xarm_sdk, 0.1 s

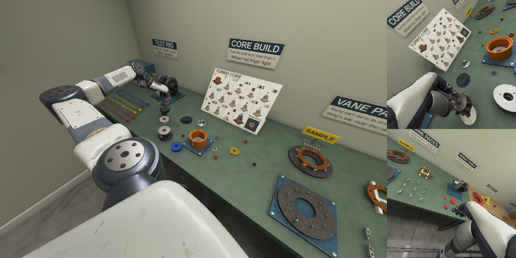R 343 -522 1176, 0 0 -100, 100 0 0, 96, tips 15 -12 123, 21 106 124, 4 106 125, -13 107 122, -28 104 102. L 309 720 1008, 0 0 -100, -97 22 0, 1, tips 14 -37 124, 24 -53 126, 5 -54 125, -10 -40 59, -21 -40 53. Base. Head 57 43. Camera 95 70 1425, 40 61 -69, 84 -54 0
right.set_servo_cartesian([342.6, -522.1, 1175.9, 180.0, 0.1, 90.0])
right.set_gripper_position(850)
right.move_thumb(14.9, -12.0, 123.1)
right.move_index(21.1, 105.6, 124.2)
right.move_middle(3.9, 106.3, 125.3)
right.move_ring(-12.6, 106.7, 121.6)
right.move_little(-28.1, 104.4, 102.2)
left.set_servo_cartesian([308.8, 719.7, 1008.2, -179.9, 0.3, -103.0])
left.set_gripper_position(12)
left.move_thumb(14.3, -36.9, 124.1)
left.move_index(24.5, -52.8, 126.1)
left.move_middle(5.4, -53.7, 124.7)
left.move_ring(-9.5, -39.5, 59.2)
left.move_little(-21.2, -40.0, 53.2)
base.move(0.0, 0.0, 0.0)
head.move(57.0, 43.3)

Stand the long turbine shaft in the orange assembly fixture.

right.set_servo_cartesian([342.5, -522.8, 1175.5, 180.0, 0.0, 90.0])
left.set_servo_cartesian([321.0, 671.3, 1028.8, -179.9, 0.3, -108.2])
left.set_gripper_position(0)
left.move_thumb(16.9, -52.0, 118.5)
left.move_index(21.6, -43.3, 122.4)
left.move_middle(5.7, -48.6, 122.0)
left.move_ring(-9.6, -40.1, 58.1)
left.move_little(-21.1, -40.8, 51.9)
base.move(0.0, -0.1, 0.0)
head.move(56.9, 43.3)
